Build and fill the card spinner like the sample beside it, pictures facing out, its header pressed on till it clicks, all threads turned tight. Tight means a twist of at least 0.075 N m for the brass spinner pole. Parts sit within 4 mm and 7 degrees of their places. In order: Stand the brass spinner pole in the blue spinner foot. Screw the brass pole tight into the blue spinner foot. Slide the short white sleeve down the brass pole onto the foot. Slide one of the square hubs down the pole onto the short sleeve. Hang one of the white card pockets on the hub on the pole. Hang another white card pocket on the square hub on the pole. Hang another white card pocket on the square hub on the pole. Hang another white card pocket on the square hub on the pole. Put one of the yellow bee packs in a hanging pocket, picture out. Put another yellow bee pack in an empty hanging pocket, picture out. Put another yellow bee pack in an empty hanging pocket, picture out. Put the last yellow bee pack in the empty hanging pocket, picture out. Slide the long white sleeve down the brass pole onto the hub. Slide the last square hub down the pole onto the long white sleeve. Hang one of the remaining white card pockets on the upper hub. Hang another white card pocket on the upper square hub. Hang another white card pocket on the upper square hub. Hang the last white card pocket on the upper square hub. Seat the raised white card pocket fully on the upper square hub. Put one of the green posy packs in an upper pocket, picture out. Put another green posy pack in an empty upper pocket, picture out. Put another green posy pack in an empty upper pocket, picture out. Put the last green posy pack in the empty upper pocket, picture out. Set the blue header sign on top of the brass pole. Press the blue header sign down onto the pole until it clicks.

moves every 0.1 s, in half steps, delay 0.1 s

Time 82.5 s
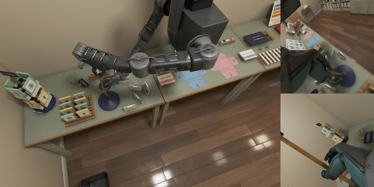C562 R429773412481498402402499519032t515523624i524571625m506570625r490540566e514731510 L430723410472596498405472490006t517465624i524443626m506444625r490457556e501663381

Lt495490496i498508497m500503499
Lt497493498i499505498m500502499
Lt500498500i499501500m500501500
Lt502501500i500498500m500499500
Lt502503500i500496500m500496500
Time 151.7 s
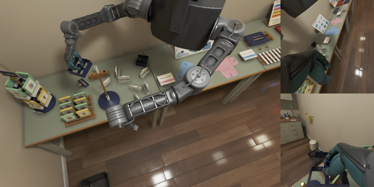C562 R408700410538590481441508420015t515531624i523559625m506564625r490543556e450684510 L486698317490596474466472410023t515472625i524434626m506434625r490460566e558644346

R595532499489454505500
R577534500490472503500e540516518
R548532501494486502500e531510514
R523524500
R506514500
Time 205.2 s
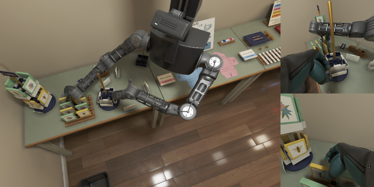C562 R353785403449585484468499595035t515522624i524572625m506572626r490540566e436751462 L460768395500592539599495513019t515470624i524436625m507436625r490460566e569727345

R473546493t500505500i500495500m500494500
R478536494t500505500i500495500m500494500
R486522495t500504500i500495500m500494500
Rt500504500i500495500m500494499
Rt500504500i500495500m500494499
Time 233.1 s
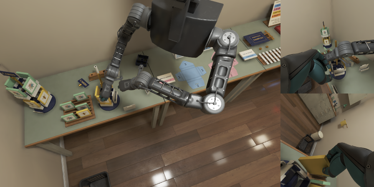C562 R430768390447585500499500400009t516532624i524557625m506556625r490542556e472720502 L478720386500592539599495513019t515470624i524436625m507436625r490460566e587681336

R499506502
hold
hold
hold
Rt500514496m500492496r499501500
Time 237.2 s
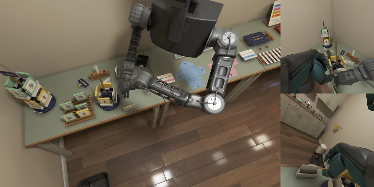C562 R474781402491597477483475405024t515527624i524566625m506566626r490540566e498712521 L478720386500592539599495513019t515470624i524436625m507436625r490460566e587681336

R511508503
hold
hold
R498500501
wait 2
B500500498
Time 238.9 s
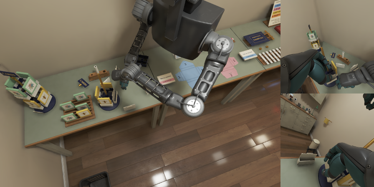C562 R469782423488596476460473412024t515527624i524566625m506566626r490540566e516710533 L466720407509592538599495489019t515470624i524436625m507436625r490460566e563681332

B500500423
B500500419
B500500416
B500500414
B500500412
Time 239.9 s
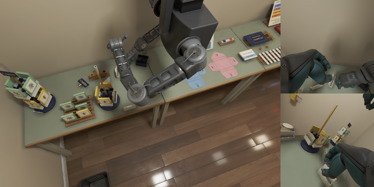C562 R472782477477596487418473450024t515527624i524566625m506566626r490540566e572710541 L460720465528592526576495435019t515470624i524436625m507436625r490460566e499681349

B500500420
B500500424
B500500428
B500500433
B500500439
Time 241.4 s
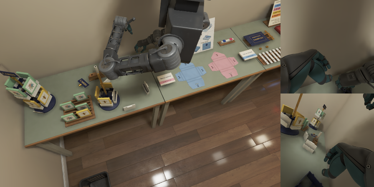C562 R496782514473596500404474494024t515527624i524566625m506566626r490540566e617710522 L481720508537592510537495407019t515470624i524436625m507436625r490460566e459681390

L464508468503502495500t500509500i500492500m500491500
L437514443507502494500
L419518424508504492500t500504500
L409524411508506492500
L408528407506506490500
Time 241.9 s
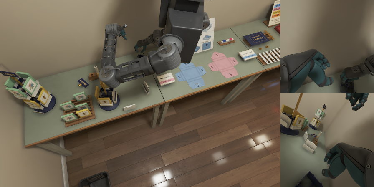C562 R496782514473596500404474494024t515527624i524566625m506566626r490540566e617710522 L467723495542590513535498406035t515478624i524428625m507428625r490460566e460683378

L408530407506504492500
L410530406506504492500
L414532403505506496500e520506445
L416534403e518502454
L418534402502504506500e516500460
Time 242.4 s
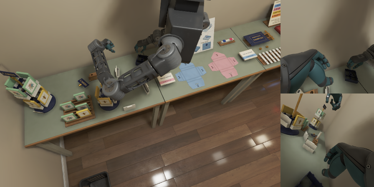C562 R496782514473596500404474494024t515527624i524566625m506566626r490540566e617710522 L445731471547587516530501405035t515478624i524428625m507427625r490460566e466686360

L420536404501504510500e517500464
L424540403498504515500e516500467
L425540400496502518500e516498467
L429542399497502519500e516498467
L429542399496502522500
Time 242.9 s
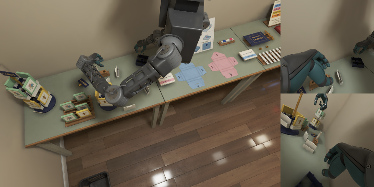C562 R496782514473596500404474494024t515527624i524566625m506566626r490540566e617710522 L425741445538591514528503404035t515478624i524428625m507427625r490460566e471686350

L433546400494502524500
L437550399495500526500
L441554398493500529500
L443554397492500531500e520500474
L448556398490498534500e523500471
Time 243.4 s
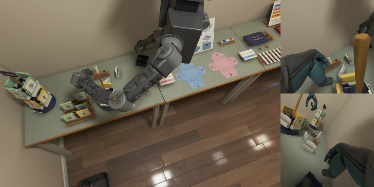C562 R496782514474596500404474494024t515527624i524566625m506566626r490540566e617711522 L409753419517598509526504404035t515478624i524428625m507427625r490460566e476687343

L451560397489496536500e525504470
L458566398488496539500e531512471
L462568398487496543500e535512470
L469572403485494550500e541514468
L477572409481494553500e542516470
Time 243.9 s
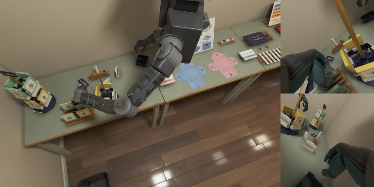C562 R496782514474596500404474494024t515527624i524566625m506566626r490540566e617710522 L396770392483599498528503404035t515478624i524428625m507427625r490460566e483688336

L486566425482494548500
L491556442484494542500
L494540464489494528500
L495526481494496516500
L496514493
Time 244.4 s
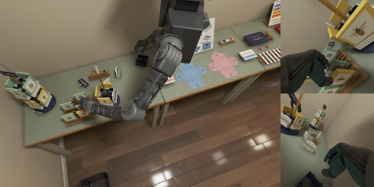C562 R496782514474596500404474494024t515527624i524566625m506566626r490540566e617710522 L392783376451586484532500405035t515478624i524428625m507427625r490460566e491693331

L498506499499500502500
L500502500
hold
hold
hold
L489520497t500495500i500505500m500505500
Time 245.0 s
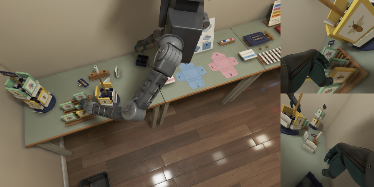C562 R496782514474596500404474494024t515527624i524566625m506566626r490540566e617710522 L392784375450585483532500405035t515478624i524428625m507427625r490460566e492695332

L477540492
L475548492t500495500i500505500m500505500
L479538493t500496500i500505500m500505500
L488522495t500496500i500505500m500505500
Li500505500m500505500
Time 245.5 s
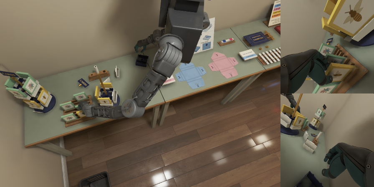C562 R496782514474596500404474494024t515527624i524566625m506566626r490540566e617710522 L387792373450585483532500405023t515473624i524434625m507434625r490460566e491703341

Lt500496500i500505500m500505500
L498500499t500496500i500505500m500505500
L498500501t500496500i500506500m500505500
Lt500501500i500506500m500505500
Lt500497499i500502499m500501499
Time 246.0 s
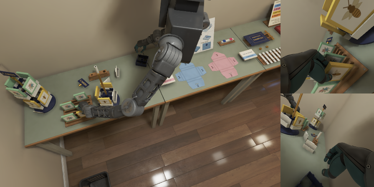C562 R496782514474596500404474494024t515527624i524566625m506566626r490540566e617710522 L387793373450585483532500405011t515468625i524442626m507441625r490460566e490704342

Lt501490497i499503498m499502498r500500499
Lt501484495i499504497m499503497r500500497
Lt501485496i498506498m499505498
L500496500i498507498m500506498r500500497
L500478500r500500497
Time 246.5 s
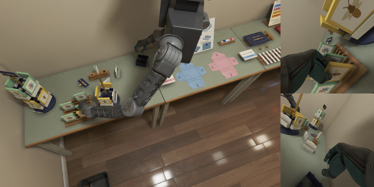C562 R496782514474596500404474494024t515527624i524566625m506566626r490540566e617710522 L387793373450585483532500405009t515466624i524442625m506442625r490460563e490704342

L499458498i499508497
L507444496r500500497e500452452
L517440495499498498500
L537452492501494498500r500499497
L554466492501490498500
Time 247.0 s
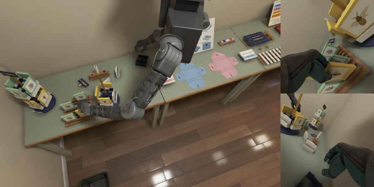C562 R496782514473596500404474494024t515527624i524566625m506566626r490540566e617710522 L388783373450585482533500406009t515466624i524442625m507442625r490460559e491695333

L568478490503488497500e536458449
L567480494504486499500r500499499e550480455
L567486494504486499500e565504464
L565488497504484499500
L562488493501484498500m499506497r500499499
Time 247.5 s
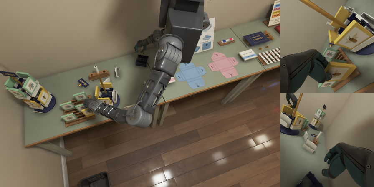C562 R496782514474596500404474494024t515527624i524566625m506566626r490540566e617710522 L404777371453586479542501409009t515466624i524442625m507442625r490458556e501687321

L567488494502482499500e559498474
L576486498502480499500
L583486500502478499500
L589486507502474499500
L595484516502470499500
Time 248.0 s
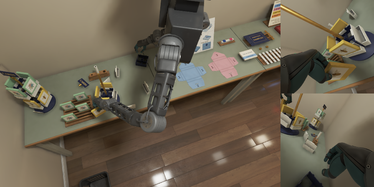C562 R496782514474596500404474494024t515527624i524566625m506566626r490540566e617710522 L422774370458587474556503417009t515467624i524442625m506442625r490457556e518687315

L601482529502462499500
L600478547500452500500
L587476570498442501500
L564476592496436501500
L535480607496432499500
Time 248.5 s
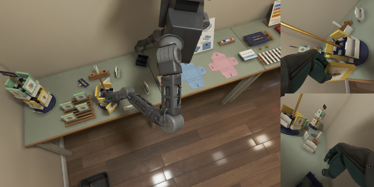C562 R496782514474596500404474494024t515527624i524566625m506566626r490540566e617710522 L447769379470587461582503443009t515467624i524442625m506442625r490457556e542701322

L510486613495434497500
L492494610495442497500
L480506595495456497500
L477514568496472499500
L479516539496488499500
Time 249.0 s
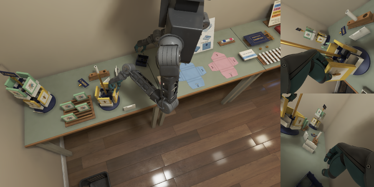C562 R496782514474596500404474494024t515527624i524566625m506566626r490540566e617710522 L451767404495586449600501493009t515467624i524442625m506442625r490457556e542730363

L488514516
L493510504500500500500
hold
hold
hold
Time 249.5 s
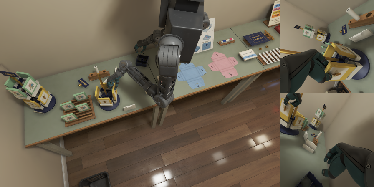C562 R496782514474596500404474494024t515527624i524566625m506566626r490540566e617710522 L448770410499585447600501499009t515467624i524442625m506442625r490457556e538733371

L490510503
L481518505499498498500
L483526505
L492526502e490500503
L502530499e497500497
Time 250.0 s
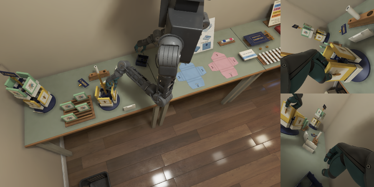C562 R496782514473596500404473494024t515527624i524566625m506566626r490540566e617710522 L445773410500585447600500500009t515467624i524443625m506442625r490457556e536733372

L504532501e499500498
L505534503500500500500
L505530503
L503520503t502486495m500503499
hold
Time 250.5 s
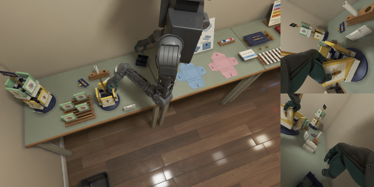C562 R496783514474596500404474494024t515527624i524566625m506566626r490540566e617710522 L446779410500585447600500500010t513468624i524442625m506444624r490457556e536733372

hold
Lt505484495m500501499
hold
hold
hold
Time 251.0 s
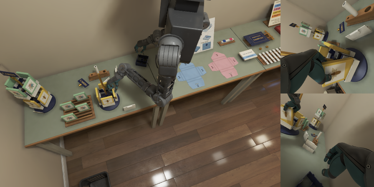C562 R496783514474596500404474494024t515527624i524566625m506566626r490540566e617710522 L446780410500585447600500500010t513468624i524442625m506444624r490457556e536733372

hold
hold
hold
hold
hold
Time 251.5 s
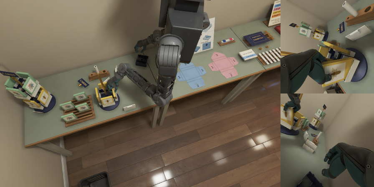C562 R496782514474596500404474494024t515527624i524566625m506566626r490540566e617710522 L446780410500585447600500500010t513468624i524442625m506444624r490457556e536733372

L501496504
L501486504498500499500
L500484506494496500500t505484495i498509497m500501500e488500508
L500486508492494500500e475500509
L498492509491492498500e472500510
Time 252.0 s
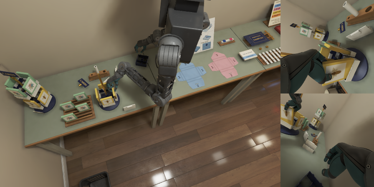C562 R496782514474596500404474494024t515527624i524566625m506566626r490540566e617710522 L446777411501583445600500502010t515467624i524441626m506443624r490457556e535733373

L498494507489492499500t503486496i498511496m500503499e473500514
L498494507489490499500
L500494506489490499500
L500494506491490498500
L498494507491492498500
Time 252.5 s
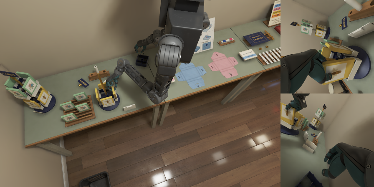C562 R496782514474596500404474494024t515527624i524566625m506566626r490540566e617710522 L446776412507578438599499510009t516466624i524441626m506442625r490457556e529733377

L498494507489492499500
L498494507489492499500
L500494508489490499500
L498494507489492499500
L498494509491492498500
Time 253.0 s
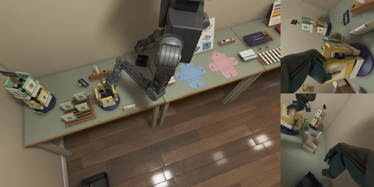C562 R496782514473596500404474494024t515527624i524566625m506566626r490540566e617710522 L445774414513572432598499518009t515466624i524441626m506442625r490457556e525734383

L498494507491492498500
L498494507489490499500
L500496506489490499500
L498496507491492498500e495498526
L499496504494494500500
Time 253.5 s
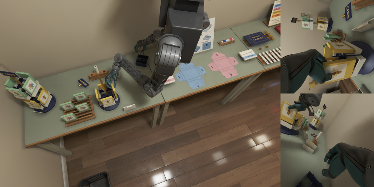C562 R496782514473596500404474494024t515527624i524566625m506566626r490540566e617710522 L445772415519566427597500526009t515466624i523442625m506442625r490457556e521733389

hold
hold
hold
L499500502498502499500
L499500502498504499500
